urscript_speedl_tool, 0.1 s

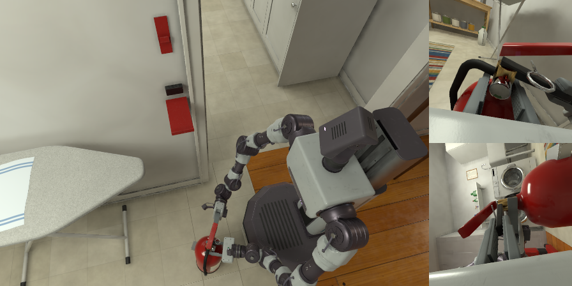R -11 1379 304, -22 -14 -96, -7 99 -13, 11. L -51 1406 238, -99 9 13, 12 -2 99, 37. Camera 1863, 0 86 51, 100 0 0

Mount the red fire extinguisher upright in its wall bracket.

speedl(in_tool([0.000, 0.000, 0.000, 0.00, 0.00, 0.00]), a=5) # right
rq_move(254) # right
speedl(in_tool([0.005, -0.001, 0.000, 0.00, 0.00, 0.00]), a=5) # left
rq_move(254) # left
